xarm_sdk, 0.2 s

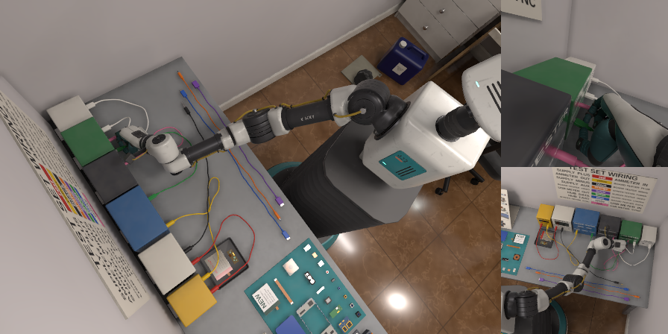R 473 -712 29, 38 -23 -90, -26 -96 14, 1, tips 18 35 106, 18 57 108, 7 44 64, -10 41 58, -21 41 52. Base. Camera 623 -277 1118, -34 -5 -94, -61 77 18
arm.set_servo_cartesian([473.4, -711.6, 29.0, 171.2, -24.8, -11.3])
arm.set_gripper_position(6)
arm.move_thumb(17.5, 34.6, 106.4)
arm.move_index(18.4, 56.9, 108.2)
arm.move_middle(6.7, 43.6, 64.2)
arm.move_ring(-9.9, 41.0, 57.5)
arm.move_little(-21.4, 40.8, 52.0)
base.move(0.0, 0.0, 0.0)

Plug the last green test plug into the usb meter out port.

arm.set_servo_cartesian([475.7, -712.2, 31.2, 171.3, -24.9, -11.3])
arm.set_gripper_position(0)
arm.move_thumb(19.8, 52.6, 95.8)
arm.move_index(22.4, 39.2, 96.7)
arm.move_middle(6.7, 43.6, 63.4)
arm.move_ring(-10.0, 41.0, 57.4)
arm.move_little(-21.3, 41.5, 51.1)
base.move(0.1, 0.0, 0.0)
